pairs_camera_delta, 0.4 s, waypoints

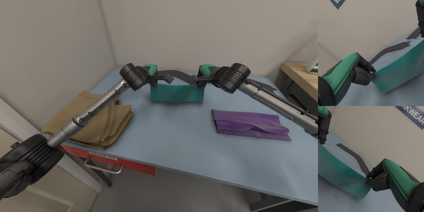R 182 -102 546, 1 35 94, -4 -93 35, 0, tips 16 37 124, 22 52 126, 2 50 125, -13 47 122, -27 49 110. L -21 -111 570, 13 36 93, -14 93 -34, 0, tips 15 -37 124, 22 -52 126, 2 -49 125, -12 -47 122, -28 -49 109. Base. Head 8 30. Camera 1221, -3 -74 -67

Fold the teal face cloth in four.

R: position x=-3 y=+32 z=-11 rotation rx=+3.2 ry=+0.2 rz=-0.5 thumb thumb_x=+5 thumb_y=+43 thumb_z=-26 index index_x=-4 index_y=-28 index_z=-14 middle middle_x=+3 middle_y=-11 middle_z=-6 little little_x=+0 little_y=+1 little_z=+0 | L: position x=-4 y=+32 z=-12 rotation rx=+3.0 ry=+0.1 rz=-0.2 thumb thumb_x=+7 thumb_y=-43 thumb_z=-26 index index_x=-4 index_y=+28 index_z=-15 middle middle_x=+3 middle_y=+10 middle_z=-5 little little_x=+0 little_y=+0 little_z=+0 | base forward=+0 left=+0 turn_left=+0.0
